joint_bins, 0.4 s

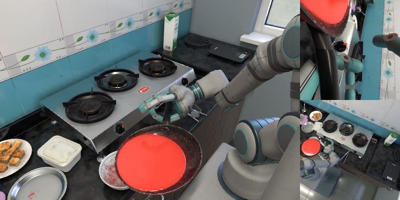R joints 42 -42 58 130 -110 -82 69, 385 54 155, 48 82 -30, 62 -8 78, 67, tips 0 14 151, 50 29 179, -50 29 179. Camera -23 537 696, 51 -62 -60, -77 -64 1

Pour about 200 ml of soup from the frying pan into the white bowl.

128 128 128 128 128 128 128 99 128 128 128 128 128 128 128 128 128
